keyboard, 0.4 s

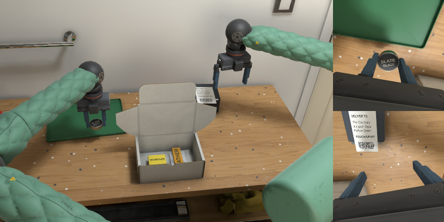R 264 765 1160, 0 100 0, 96 0 29, 110. L -229 864 1023, 0 100 1, 99 0 14, 47. Base. Camera 952, 2 62 79, 100 -3 0

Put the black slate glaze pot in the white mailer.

L> d17 r41 s75 x4
